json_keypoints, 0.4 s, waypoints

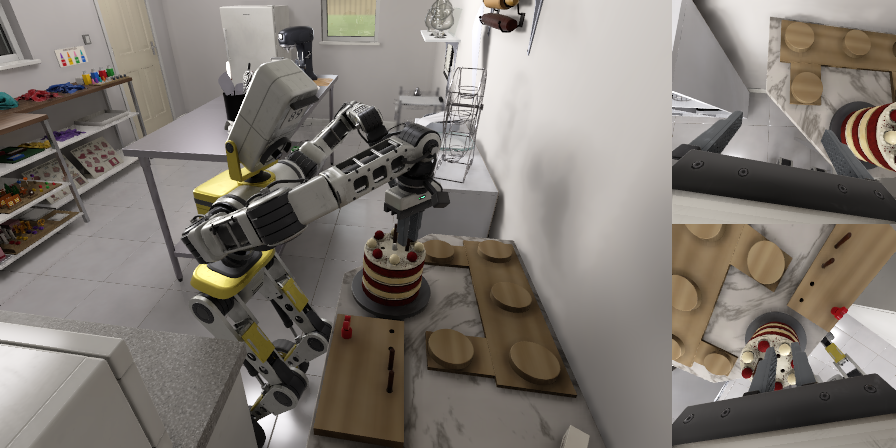R 480 -82 239, 0 1 -100, -50 -86 0, 22. L 374 261 198, 50 4 -87, 9 -100 0, 110. Base. Camera 602 -732 676, -35 77 -53, 91 41 0
{"right": {"points": [479.5, -82.3, 359.2, 490.0, -63.6, 239.3, 469.0, -99.7, 239.1]}, "left": {"points": [313.8, 255.5, 301.9, 379.4, 196.1, 198.0, 367.9, 325.6, 198.0]}, "base": [0.0, 0.0, 0.000]}

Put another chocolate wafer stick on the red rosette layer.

{"right": {"points": [502.1, -207.9, 266.4, 512.4, -190.2, 146.3, 491.5, -226.3, 146.5]}, "left": {"points": [313.9, 255.6, 302.1, 379.5, 196.2, 198.2, 367.9, 325.7, 198.3]}}
